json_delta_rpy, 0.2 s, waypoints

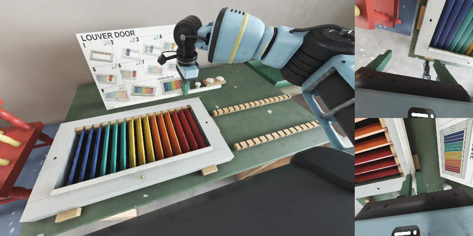R 589 -165 941, 1 0 -100, 100 0 1, 12. L 341 351 1028, 0 0 -100, 0 -100 0, 110. Base. Camera 204 -21 1256, 61 -18 -77, -28 -96 0

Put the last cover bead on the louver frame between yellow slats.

{"right": {"position": {"x": -25.9, "y": 57.3, "z": -0.4}, "rotation": {"roll": 0.3, "pitch": 0.1, "yaw": 0.0}, "grip": 0.00}, "left": {"position": {"x": -0.3, "y": 0.0, "z": 0.4}, "rotation": {"roll": 0.0, "pitch": -0.1, "yaw": 0.0}}, "base": {"forward": 0.0, "left": -0.2, "turn_left": 0.0}}
